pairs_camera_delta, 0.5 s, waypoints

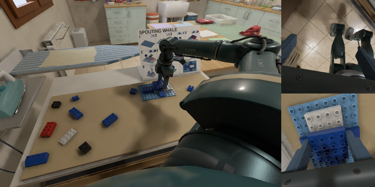R 118 -58 692, -1 73 68, 24 66 -71, 63. L -391 196 57, 0 74 68, 71 -48 52, 110. Base. Head -45 43. Camera 1308, 0 -74 -68

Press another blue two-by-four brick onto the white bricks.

R: position x=+0 y=+16 z=+14 rotation rx=-0.1 ry=+0.1 rz=+0.2 grip=-11 | L: position x=+0 y=+0 z=+0 | base forward=+0 left=+0 turn_left=+0.0
